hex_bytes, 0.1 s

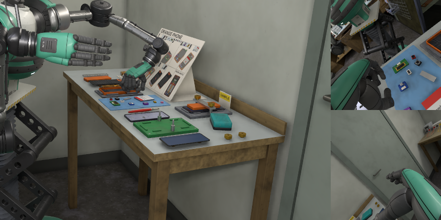R -179 188 1078, 60 20 78, 80 -9 -59, 96, tips 15 -12 123, 21 106 124, 4 106 125, -13 107 122, -28 104 102. L -102 475 1671, 0 100 0, 90 0 43, 12, tips 17 -28 107, 18 -66 108, 6 -44 75, -10 -40 66, -21 -39 59. Camera 1354, 2 31 95, 100 -7 0

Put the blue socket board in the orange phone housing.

800800800800800800000800800800800800800800800800800800800800800800801806823800800800E01800800800800800800800800800800800800800800800
